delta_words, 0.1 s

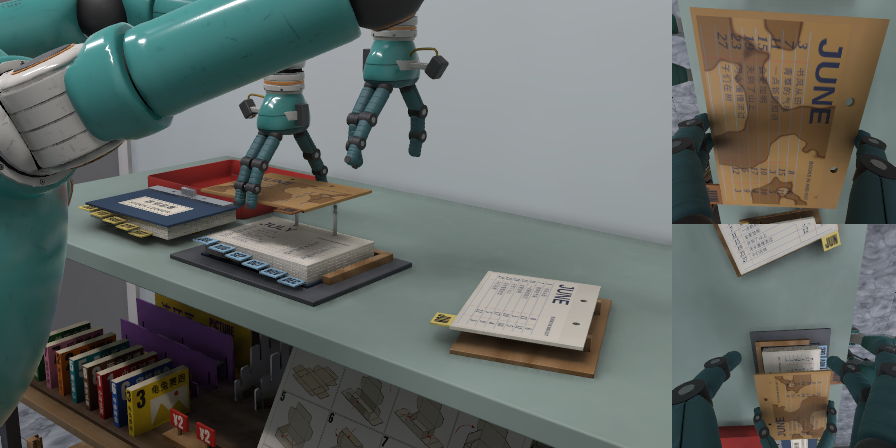R 75 212 1092, 0 100 0, -65 0 -76, 115, tips 0 -57 146, 12 96 135, -12 56 147. L -73 295 1201, 1 100 0, 64 0 77, 126, tips 0 83 141, 12 -82 142, -12 -82 142. Base. Camera 406, 0 28 96, 100 -1 0

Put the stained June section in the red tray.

R tipaway 0 close 1t500500500i500500500m500500500 L left 25 up 1 away 40 ccw 2t500492504i500506503m500507503 B500500500
